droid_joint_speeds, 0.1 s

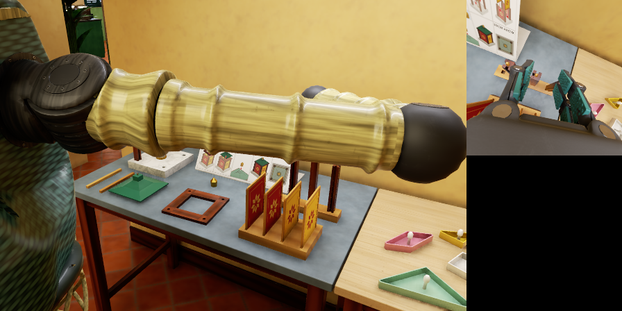R joints 122 94 48 114 58 52 45, 665 -644 255, 59 -14 -79, -23 -97 0, 49. Torso joints 776. Base. Camera -474 -565 718, 90 16 -41, 17 -98 0

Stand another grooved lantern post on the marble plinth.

[0.02, 0.08, 0.02, -0.08, -0.10, 0.19, 0.17, 0.57, 0.000, 0.000, 0.000, 0.00]
